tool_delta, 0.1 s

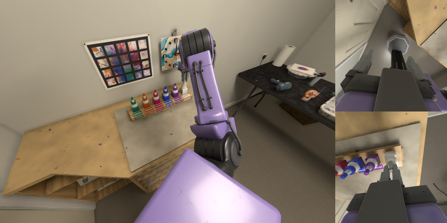R 118 432 678, 0 100 0, 88 0 47, 12. L -368 249 -46, 0 100 0, 62 0 79, 94. Base. Head -52 48. Camera 1479, 0 75 66, 100 0 0

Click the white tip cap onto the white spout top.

R500500500500500500488 L500500500 B500500500
